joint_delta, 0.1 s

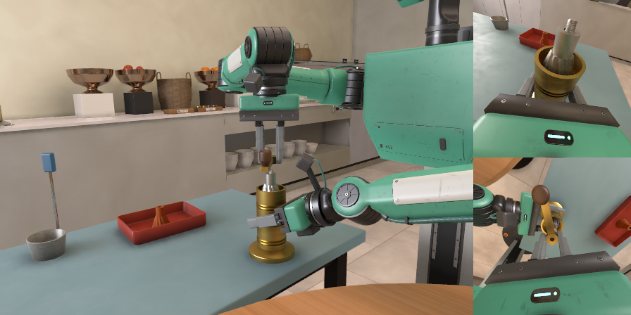R joints 98 20 -88 92 -82 95 -155, 584 -22 204, 0 0 -100, 73 -68 0, 24. L joints 78 37 -102 106 -135 5 -150, 590 -40 73, 32 -88 -34, -94 -35 0, 59. Torso joints 576. Camera 978 510 334, -50 -84 -19, -86 52 -3

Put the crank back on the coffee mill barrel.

R493501496504493493501477 L501499499499501499500490
